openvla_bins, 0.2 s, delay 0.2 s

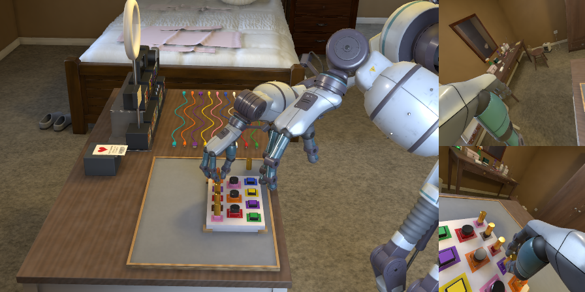R -3 96 1723, -6 90 43, -87 17 -47, 8, tips 21 43 153, 34 71 154, 8 72 153. L 147 43 1077, -1 89 46, 74 -30 60, 119, tips 22 14 152, 30 -130 154, 6 -130 154. Camera 962, 2 -89 -46

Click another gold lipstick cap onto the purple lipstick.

128 128 128 128 128 128 22 128 125 129 128 130 128 128 130 128 128 128 128 128 128 128 255 128 128 128 128 128 128 128 128 128
